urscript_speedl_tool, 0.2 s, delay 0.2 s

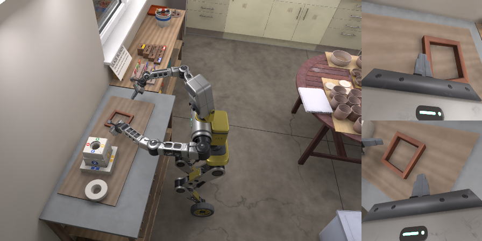R -310 1494 1519, -52 76 -39, -43 16 89, 0. L -434 1551 1257, -56 64 53, 54 -20 82, 0. Base. Camera 1613, 3 75 66, 100 -4 0

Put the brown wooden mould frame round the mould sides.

speedl(in_tool([0.017, -0.028, 0.080, -0.40, 0.30, 0.51]), a=5) # right
rq_move(255) # right
speedl(in_tool([0.000, 0.000, 0.000, 0.00, 0.00, 0.00]), a=5) # left
rq_move(255) # left
set_base([0.000, 0.000, 0.00])
